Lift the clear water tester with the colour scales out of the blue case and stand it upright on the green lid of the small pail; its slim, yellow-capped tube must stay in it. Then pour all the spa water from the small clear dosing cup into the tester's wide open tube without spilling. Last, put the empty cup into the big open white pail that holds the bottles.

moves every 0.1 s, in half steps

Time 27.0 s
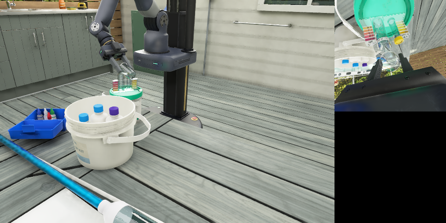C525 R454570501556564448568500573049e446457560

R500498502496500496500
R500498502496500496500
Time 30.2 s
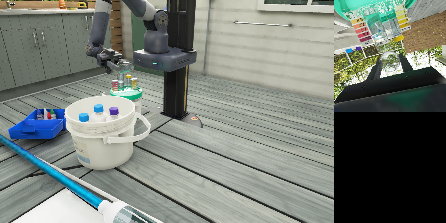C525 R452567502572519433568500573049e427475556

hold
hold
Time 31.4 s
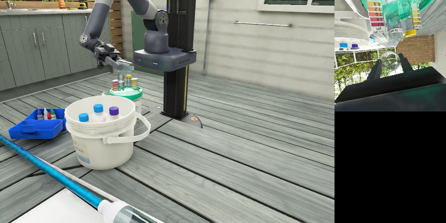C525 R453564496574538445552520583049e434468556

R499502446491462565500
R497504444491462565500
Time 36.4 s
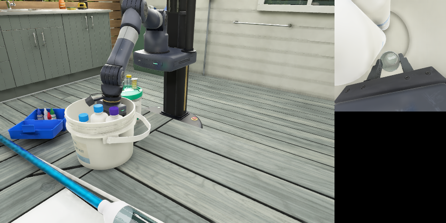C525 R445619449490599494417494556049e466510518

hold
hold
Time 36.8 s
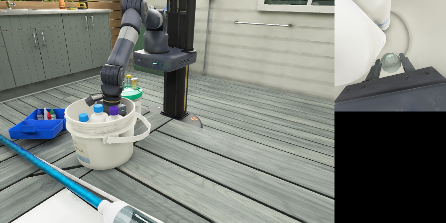C525 R445619449490599495417494556058e466510518

hold
hold
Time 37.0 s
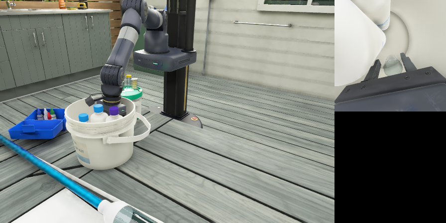C525 R445619449490599495417494556059e466510518

R500488502
R500470500
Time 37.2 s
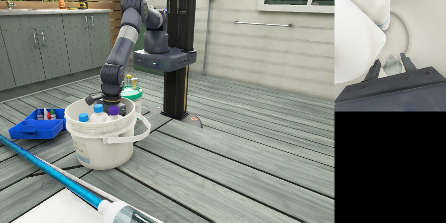C525 R445617449490599495417494556059e466510518

R500450500
R500432502
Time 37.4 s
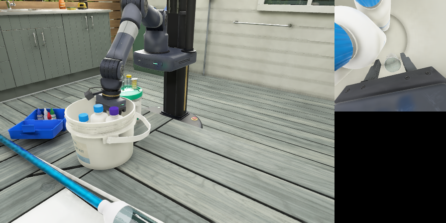C525 R445613448490599495417494556059e466506519

R500420502496500502500
R500416500492500504500
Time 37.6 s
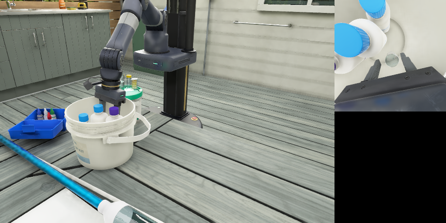C525 R445602449488599492418495556059e466499521

R500414500484498507500
R500408498477498511500
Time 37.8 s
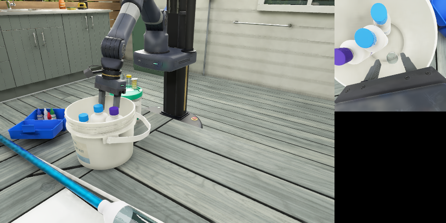C525 R445593448485598485417496556059e467490524

R500408500473500513500
R500414500471500512500
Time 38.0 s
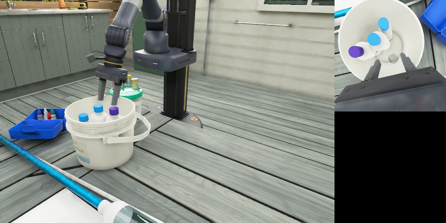C525 R445583448480595475418498557059e469480529

R500432500476498509500
R500450500482498509500
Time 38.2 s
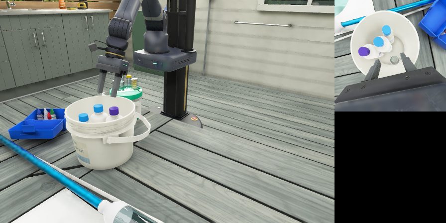C525 R445576448477592467417500556059e470473533

R502470500488500505500
hold
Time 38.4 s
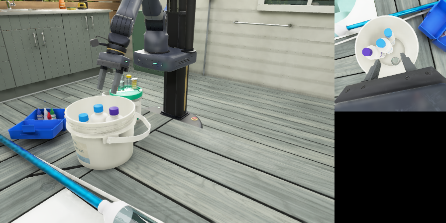C525 R445574448476590464417500556059e471470535

R498496502
hold
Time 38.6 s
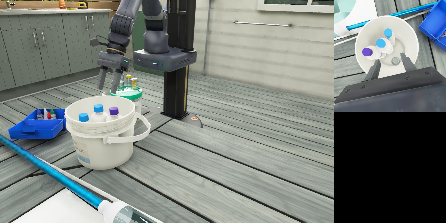C525 R445574448476590464417500556059e471470535

hold
hold
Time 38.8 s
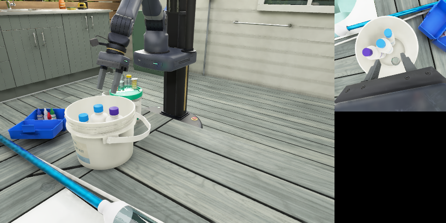C525 R445574448476590464417500556059e471470535

R500498502
hold
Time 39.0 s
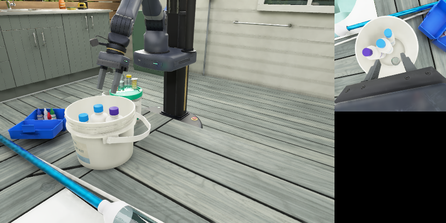C525 R445574448476590464417500556059e471470535

hold
hold
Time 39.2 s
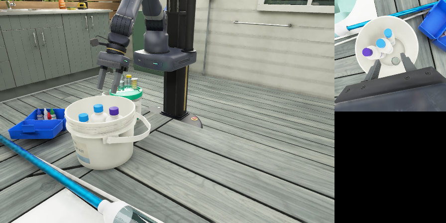C525 R445574448476590464417500556059e471470535

hold
hold
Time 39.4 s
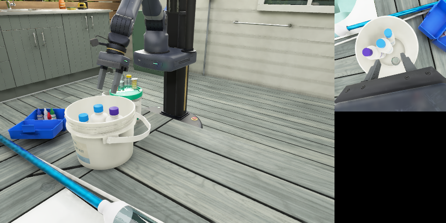C525 R445574448476590464417500556059e471470535

hold
hold
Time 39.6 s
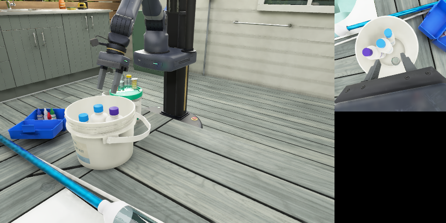C525 R445574448476590464417500556059e471470535

hold
hold
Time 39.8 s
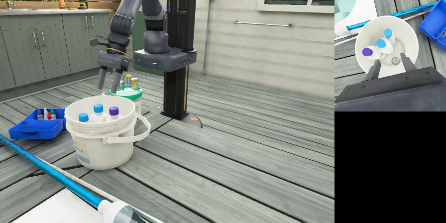C525 R445574448476590464417500556059e471470535

hold
hold
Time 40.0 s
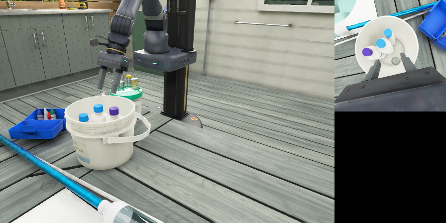C525 R445574448476590464417500556059e471470535

done
